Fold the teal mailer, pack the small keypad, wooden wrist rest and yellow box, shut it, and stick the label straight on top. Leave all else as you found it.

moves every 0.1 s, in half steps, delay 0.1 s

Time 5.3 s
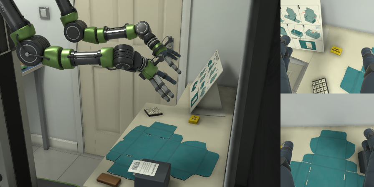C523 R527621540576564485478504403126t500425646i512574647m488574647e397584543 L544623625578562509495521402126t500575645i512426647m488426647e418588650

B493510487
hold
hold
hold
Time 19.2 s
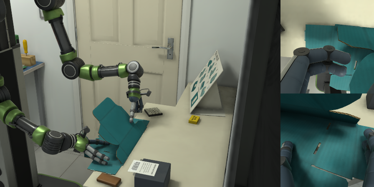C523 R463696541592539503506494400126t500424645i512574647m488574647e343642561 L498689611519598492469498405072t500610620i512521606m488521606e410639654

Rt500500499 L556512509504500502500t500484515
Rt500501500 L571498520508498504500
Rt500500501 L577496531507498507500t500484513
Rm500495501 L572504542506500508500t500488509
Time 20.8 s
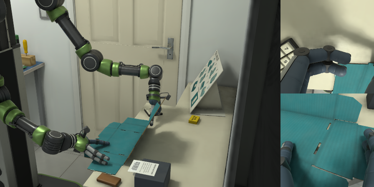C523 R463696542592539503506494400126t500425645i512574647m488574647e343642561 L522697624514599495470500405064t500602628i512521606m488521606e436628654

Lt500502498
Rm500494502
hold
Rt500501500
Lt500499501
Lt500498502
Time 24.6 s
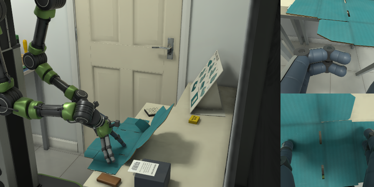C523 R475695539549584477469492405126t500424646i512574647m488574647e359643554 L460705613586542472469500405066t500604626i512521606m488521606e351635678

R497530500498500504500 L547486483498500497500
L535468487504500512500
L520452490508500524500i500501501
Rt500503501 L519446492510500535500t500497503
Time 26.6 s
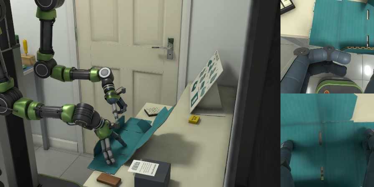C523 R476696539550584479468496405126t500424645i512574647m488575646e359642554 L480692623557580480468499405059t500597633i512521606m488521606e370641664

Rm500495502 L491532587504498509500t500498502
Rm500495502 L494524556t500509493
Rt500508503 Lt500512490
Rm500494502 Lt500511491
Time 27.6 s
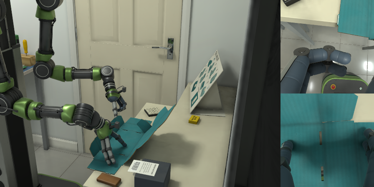C523 R476696539550584480468496405126t500424645i512574647m488575646e359642554 L479697637553583482469500405066t500604626i512521606m488521606e369641660

hold
Rm500493503
Rt500509504 L500500500
Rm500492503
hold
Rt500509503m500492502 L512496496501500502500
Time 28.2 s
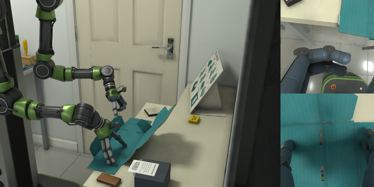C523 R476696539550584480468496405126t500424646i512574647m488575647e359642554 L479697637554583482469500405066t500604626i512521606m488521606e369641660

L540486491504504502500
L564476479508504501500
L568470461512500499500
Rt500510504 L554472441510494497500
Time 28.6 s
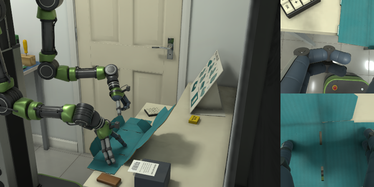C523 R476696539550584479468496405126t500424645i512574647m488574646e359642554 L485694635553584484468502405066t500604626i512521606m488521606e374642661

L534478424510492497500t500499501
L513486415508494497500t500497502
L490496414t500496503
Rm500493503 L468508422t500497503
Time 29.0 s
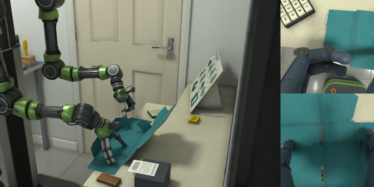C523 R476696539550584480468496405126t500424645i512574647m488574646e359642554 L491691623554584491471508405064t500602628i512521606m488521606e381643662

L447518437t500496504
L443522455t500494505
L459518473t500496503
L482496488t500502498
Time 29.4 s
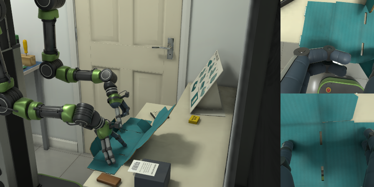C523 R476696539550584480468496405126t500425645i512574647m488574647e359642554 L483693613555583492472509405058t500595634i512521606m488521606e377642664

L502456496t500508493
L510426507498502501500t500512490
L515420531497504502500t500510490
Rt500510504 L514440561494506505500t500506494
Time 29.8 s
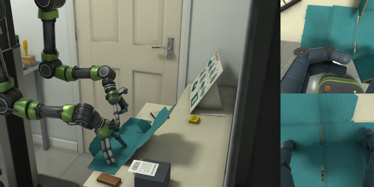C523 R476696539550584480468496405126t500425645i512574647m488574647e359642554 L482686613554583491471508405065t500603627i512521606m488521606e376642664

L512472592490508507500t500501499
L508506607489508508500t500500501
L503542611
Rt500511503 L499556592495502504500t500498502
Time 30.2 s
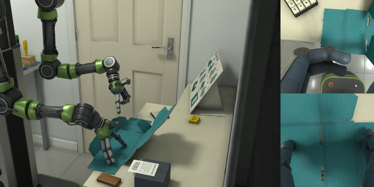C523 R476696539550584480468496405126t500425646i512574647m488574647e359642554 L484682628551585483467501406068t500606625i512521606m488521606e377642662

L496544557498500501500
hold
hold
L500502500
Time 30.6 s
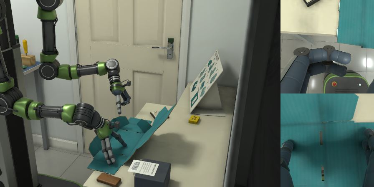C523 R476696540550584480468496405126t500425645i512574647m488574647e359642554 L484688637550585481466499406066t500604626i512521606m488521606e376642660

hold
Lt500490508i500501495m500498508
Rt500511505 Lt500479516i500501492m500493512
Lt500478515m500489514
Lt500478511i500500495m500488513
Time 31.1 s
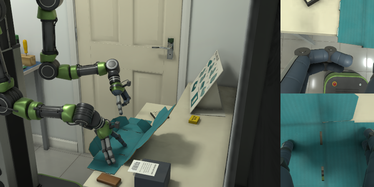C523 R476696539550584480468496405126t500425645i512574647m488574647e359642554 L484688638550585482466500406054t500591637i512522600m488517615e376642660

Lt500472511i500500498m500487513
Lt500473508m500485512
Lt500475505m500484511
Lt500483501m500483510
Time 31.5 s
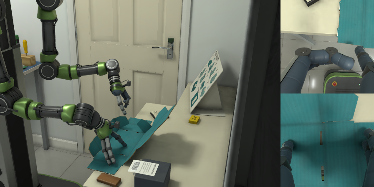C523 R476696539550584480469496405126t500425646i512574647m488574647e359642554 L484688637550585482466500406031t500559650i512522598m488501630e376642660

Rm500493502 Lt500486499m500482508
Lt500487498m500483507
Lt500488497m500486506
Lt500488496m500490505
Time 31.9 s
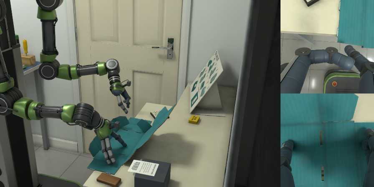C523 R476696539550584480469496405126t500425646i512574647m488574646e359642554 L484688637550585482466500406022t500540649i512522598m488480641e376642660

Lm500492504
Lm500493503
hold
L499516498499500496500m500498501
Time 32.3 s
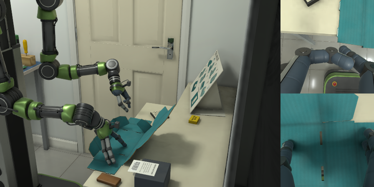C523 R476696539550584480469496405126t500425646i512574647m488574646e359642554 L484688637550585482466500406018t500531646i512522598m488470646e376642660

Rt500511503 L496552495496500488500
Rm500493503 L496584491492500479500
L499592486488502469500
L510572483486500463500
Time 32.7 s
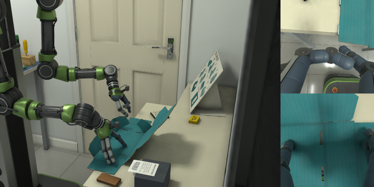C523 R476696540550584480469496405126t500425645i512574647m488574646e359642554 L483697636556580479466500406018t500530645i512522598m488469647e373642660

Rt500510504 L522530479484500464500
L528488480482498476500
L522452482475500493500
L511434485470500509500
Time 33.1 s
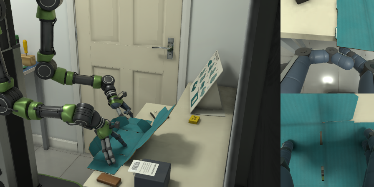C523 R476696539550584479468496405126t500425645i512574647m488574647e359642554 L487701633570566472466497406018t500530645i512522598m488469647e371642660

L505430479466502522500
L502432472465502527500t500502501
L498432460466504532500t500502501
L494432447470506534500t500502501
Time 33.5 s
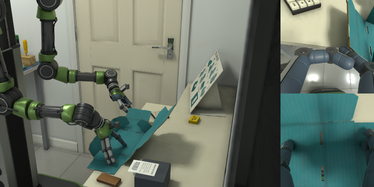C523 R476696539550584479468496405126t500425645i512574647m488574647e359642554 L487690629562567459467475409019t500531646i512522598m488469647e374642660

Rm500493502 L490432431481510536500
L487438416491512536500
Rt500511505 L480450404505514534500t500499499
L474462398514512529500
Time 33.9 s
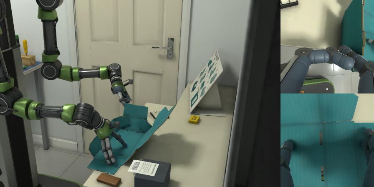C523 R476696539550584479468496405126t500425645i512574647m488574647e359642554 L485679617545573449468459414019t500531646i512522598m488469647e379643661

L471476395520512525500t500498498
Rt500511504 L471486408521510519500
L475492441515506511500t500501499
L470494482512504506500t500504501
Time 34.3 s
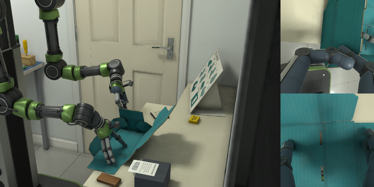C523 R476696539550584480468496405126t500425646i512574647m488574647e359642554 L480675601531584455468465412015t500528644i512522598m488469647e384643661

L453492517519504506500t500507503
L440490516530504503500t500510504
L447488474536504499500t500510504
Rt500511503 L477490428537502490500t500504501
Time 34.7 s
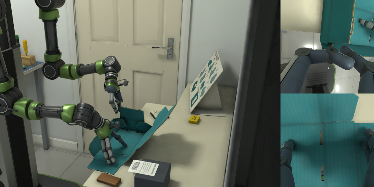C523 R476696540550584480468496405126t500425646i512574647m488574646e359642554 L471674602527590466467475409023t500535647i512522598m488469647e382643662

L523500402534500483500t500496499
L558508399531500478500t500493498
L578516402530500476500t500494498
Rt500511504 L574530415524500478500
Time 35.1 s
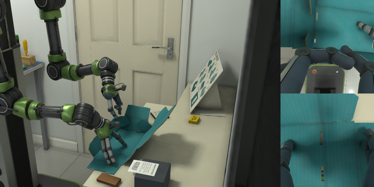C523 R476696539550584479468496405126t500425645i512574647m488574646e359642554 L476674587536592485466498406021t500533647i512522598m488469647e389643659

L552558438517500486500
L527582466509500491500
L509596486
Rm500494503 L502592496
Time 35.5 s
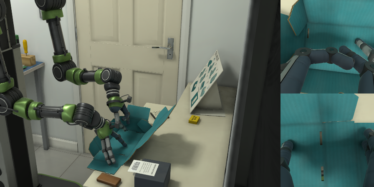C523 R476696539550584479468496405126t500425645i512574647m488574646e359642554 L484684577544590494466510406018t500531646i512522598m488469647e399641650

L499576498
L500554500
Rt500511505 L500530500
hold
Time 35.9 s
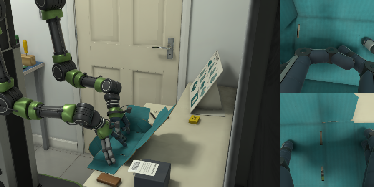C523 R476696540550584479468495405126t500425645i512574647m488574647e359642554 L484695576545589493466510406016t500529645i512522598m488469647e399641651

Lt500504502
Lt500506503
Rm500495501 Lt500508504
R493522500 Lt500510504
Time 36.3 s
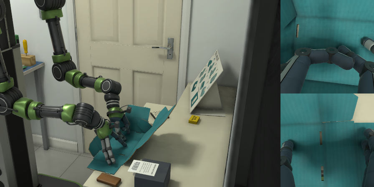C523 R476696539550584479468495405126t500425646i512574647m488573647e359642554 L484695576545589492466509406016t500528645i512522598m488469647e398641651

R493494500 Lt500513503
R492458496 Lt500515502
R492432469493500515500t500510503m500499501 Lt500516501
R493420431498506521500t500500499m500504499 Lt500517500
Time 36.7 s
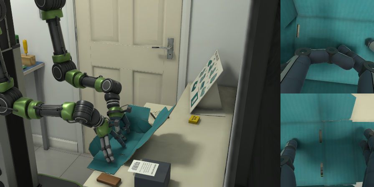C523 R475692539548585478469493405121t500433649i512574647m488569648e359643554 L484695576545589491466508406017t500529646i512522598m488469647e398642651

R491428398502510530500t500492497 Lt500517499
R489440382505514534500t500490497m500503499 Lt500517499
R503450377506512535500t500493497m500502499
R520464380507512537500 Lt500512502m500498501
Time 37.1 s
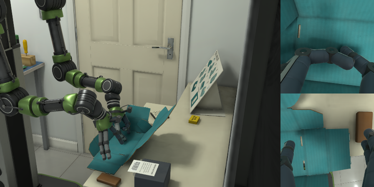C523 R473680523532592477465489407126t500427647i512574647m488573647e368641550 L485695577545589492466509406022t500534644i512522598m488470646e398642651

R551486392508508536500t500499499 Lt500508504
R577510408509504533500 Lm500498502
R571544444506502523500 Lm500498502
R542572482504500512500 Lm500500501
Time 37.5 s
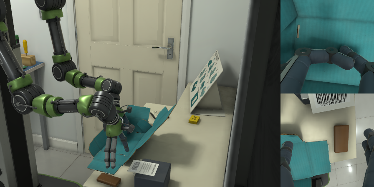C523 R482679505512597481463487408126t500425645i512574647m488574647e389633538 L484695576545589492466508406021t500532646i512522598m488468647e398641651

R493566515 Lm500501500
R454536528499500498500 Lm500503499
R437504543499500496500 Lm500504498
R438486557498500494500 Lm500504497
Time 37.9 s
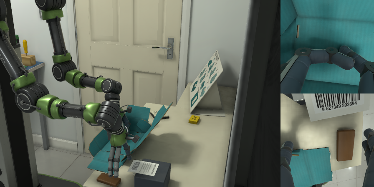C523 R481687506509598482463486408126t500425646i512574647m488574647e393630536 L484695576544589492466508406020t500532646i512522598m488469647e398641651

R455484574498500494500 Lm500501499
R475486585495500494500 Lm500498501
R498496590495498494500t500498499
R517504586497498492500
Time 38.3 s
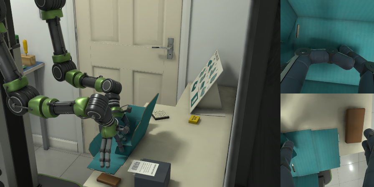C523 R474685518513597480462486408126t500426646i512574647m488574647e381637544 L484695576545589491466508406019t500532646i512522598m488470646e398641651

R538518574498500494500
R552526556498500494500t500497499
R537498535498500494500
R507454517
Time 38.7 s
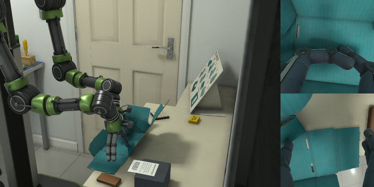C523 R480688530516596479462486408126t500425645i512574647m488574647e381638548 L484695576545589491466508406020t500532646i512522598m488469647e398641651

R467428502503498493500
R432432487503498490500
R404456476506498484500
R386478468506496481500t500501501
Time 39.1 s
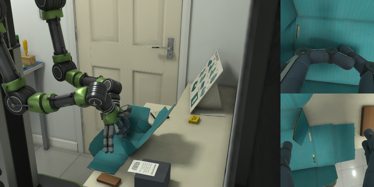C523 R474677531521596480463489408126t500424645i512574647m488574647e377639549 L484695576544589491466508406020t500532646i512522598m488469647e398641651

R378494464508494477500
R374504462507494475500
R374518465507494475500t500501500
R377532470505496477500
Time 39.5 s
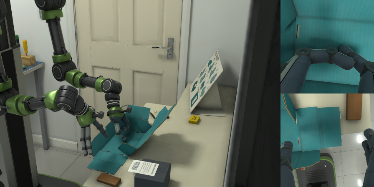C523 R453676525535592485465498406126t500424646i512574647m488574647e356643554 L484695576545589491466508406020t500532646i512522598m488469647e398641651

R389550476505494479500
R404562483503496480500
R447572494502496486500
R494572505
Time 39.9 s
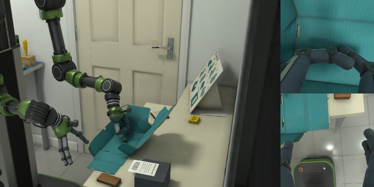C523 R435684521547587489468505405126t500425646i512574647m488574647e340642566 L484695576545589491466508406020t500532646i512522598m488469647e398641651

R538548505494502499500
R561514496488508504500
R570486501481512508500
R575470515477514509500
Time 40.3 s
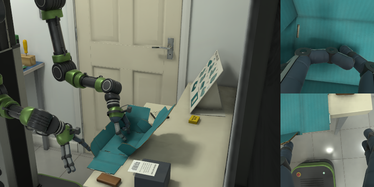C523 R440691521548587485466502406126t500425646i512574647m488574647e339642566 L484695576545589491466508406020t500532646i512522598m488469647e398641651

R571472537479514508500
R567478555484510504500
R552492569490506503500
R538502576
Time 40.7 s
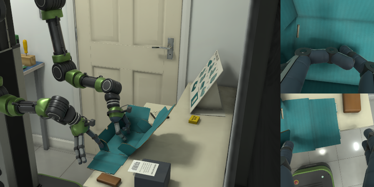C523 R452686527542586471460489409126t500426646i512574647m488574647e342642560 L484695576545589491466508406020t500532646i512522598m488469647e398641651

R513514579t500498499
R493522576
R486496549504502499500
R492454513508506501500t500498499
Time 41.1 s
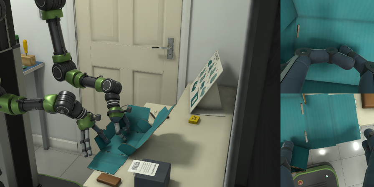C523 R454688540541586469459487410126t500425646i512574647m488574647e340642558 L484695576545589491466508406020t500532646i512522598m488469647e398641651

R496432478515512504500
R491436457522520506500
R484460447527526507500t500501500
R476480446530530508500
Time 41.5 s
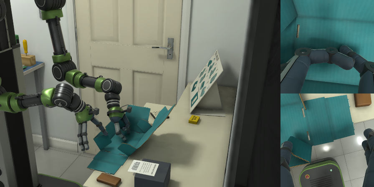C523 R452678537537589474452495413126t500424645i512574647m488574647e341642559 L484695576545589491466508406020t500532646i512522598m488469647e398641651

R473492445533532508500
R473496448534532510500
R479500454534532510500
R485504459534532510500
